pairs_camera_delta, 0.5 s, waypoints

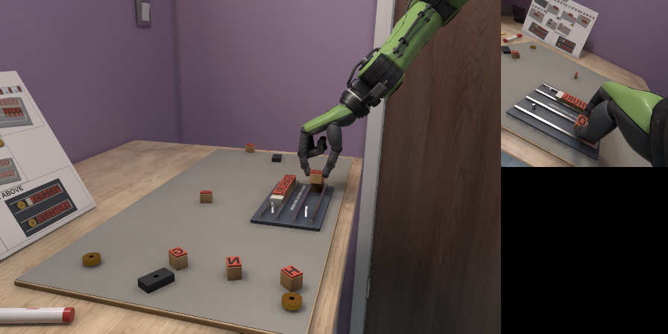R 133 7 839, -8 99 10, -96 -10 26, 9, tips 15 29 124, 15 63 125, 7 45 62, -10 43 56. Base. Camera 320, 0 -96 -29

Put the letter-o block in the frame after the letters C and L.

position x=+1 y=+11 z=+6 rotation rx=+0.0 ry=+0.0 rz=+0.0 grip=-9 thumb thumb_x=+2 thumb_y=+20 thumb_z=-6 index index_x=+3 index_y=-18 index_z=-7 middle middle_x=+0 middle_y=+0 middle_z=+0 ring ring_x=+0 ring_y=+0 ring_z=+0 | base forward=+0 left=+0 turn_left=+0.0
